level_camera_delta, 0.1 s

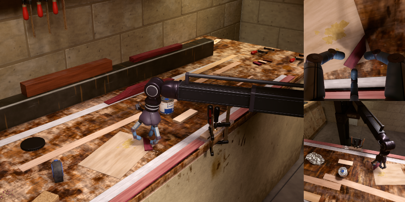R -30 811 1349, -14 99 4, 98 13 15, 50, tips 0 -33 135, 29 17 135, -29 16 134. Camera 841, -1 42 91, 100 1 0

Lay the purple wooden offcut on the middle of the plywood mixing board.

R509502503497500487500i500500500m500500500
